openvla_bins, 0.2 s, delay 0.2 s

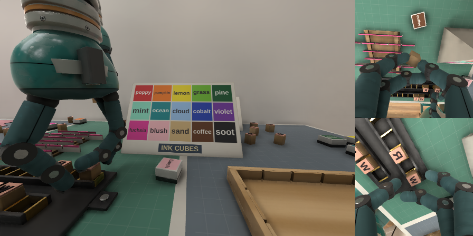R -112 61 168, 0 98 22, 53 -19 83, 18, tips 0 -29 145, 12 26 147, -12 -13 126. L -198 -65 313, 0 98 19, 100 1 -8, 0, tips 0 14 145, 12 -15 147, -12 12 127. Base. Camera 126, 0 -98 -19

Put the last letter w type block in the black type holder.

128 128 128 128 128 128 15 128 128 128 128 128 128 128 128 128 128 128 128 128 128 128 1 128 128 128 128 128 128 128 128 128 128 128 128
